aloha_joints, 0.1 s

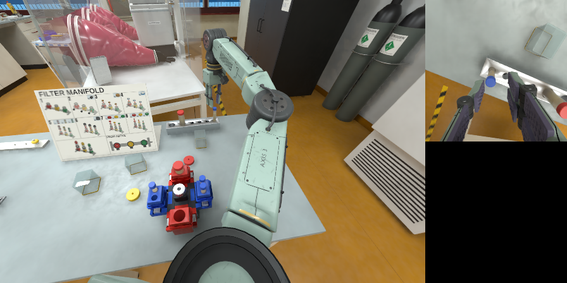R joints 15 103 -82 53 96 -105 -5, 861 137 168, -2 0 -100, -70 71 1, 34. Torso joints 619. Base. Head 11 46. Camera 235 16 549, 68 14 -72, 20 -98 0
[0.264, 1.796, -1.428, 0.921, 1.681, -1.828, -0.091, 0.29, 0.619, 0.000, 0.000, 0.000, 0.201, 0.801]

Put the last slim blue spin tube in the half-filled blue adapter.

[0.241, 1.784, -1.439, 0.870, 1.652, -1.805, -0.127, 0.29, 0.619, 0.000, 0.000, 0.000, 0.200, 0.801]
